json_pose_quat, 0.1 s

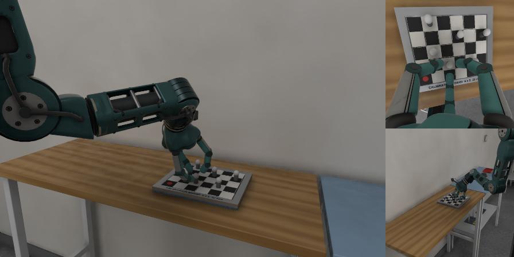R 366 -299 55, 25 -31 -92, -83 -55 -4, 29, tips 0 -23 152, 20 12 152, -20 12 152. Camera -274 -293 328, 97 0 -24, 0 -100 1
{"arm": {"position": [0.366, -0.299, 0.055], "rotation": [0.078, 0.860, -0.467, 0.189], "gripper": 0.029, "thumb": [0.000, -0.023, 0.152], "index": [0.020, 0.012, 0.152], "middle": [-0.020, 0.012, 0.152]}}

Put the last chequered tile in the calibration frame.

{"arm": {"position": [0.355, -0.287, 0.087], "gripper": 0.030, "index": [0.021, 0.012, 0.153]}}
